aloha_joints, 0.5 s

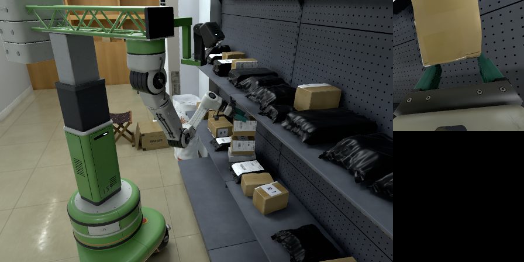R joints -84 22 -14 83 -52 -78 67, 504 592 270, 77 45 -45, -50 87 1, 76. Torso joints 424. Camera 1021 -780 867, -47 77 -43, 85 52 0
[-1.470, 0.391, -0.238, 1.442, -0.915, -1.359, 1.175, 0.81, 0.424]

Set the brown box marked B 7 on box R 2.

[-1.464, 0.374, -0.244, 1.394, -0.929, -1.320, 1.229, 0.76, 0.424]
